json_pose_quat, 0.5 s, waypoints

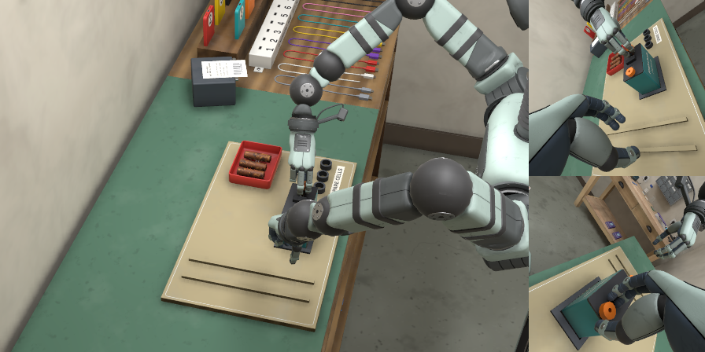R 480 -46 963, 1 0 -100, -15 99 0, 28, tips 13 19 105, 20 59 105, 5 60 106, -9 33 55. L 466 191 998, 1 0 -100, -56 83 0, 34, tips 13 -16 104, 20 -63 105, 5 -63 105, -8 -34 55. Base. Camera 265 1357 2236, 16 -73 -66, -97 -23 2
{"right": {"position": [0.480, -0.046, 0.963], "rotation": [0.007, -0.074, 0.997, 0.002], "gripper": 0.028, "thumb": [0.013, 0.019, 0.105], "index": [0.020, 0.059, 0.105], "middle": [0.005, 0.060, 0.106], "ring": [-0.009, 0.033, 0.055]}, "left": {"position": [0.466, 0.191, 0.998], "rotation": [0.003, -0.295, 0.955, -0.001], "gripper": 0.034, "thumb": [0.013, -0.016, 0.104], "index": [0.020, -0.063, 0.105], "middle": [0.005, -0.063, 0.105], "ring": [-0.008, -0.034, 0.055]}, "base": [0.000, 0.000, 0.000]}

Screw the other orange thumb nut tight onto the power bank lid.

{"right": {"position": [0.479, -0.045, 0.963], "rotation": [0.005, -0.584, 0.812, -0.002], "gripper": 0.027, "thumb": [0.013, 0.019, 0.104], "index": [0.020, 0.058, 0.105]}, "left": {"position": [0.466, 0.192, 0.998], "thumb": [0.012, -0.016, 0.104], "index": [0.020, -0.062, 0.105], "ring": [-0.008, -0.034, 0.054]}}
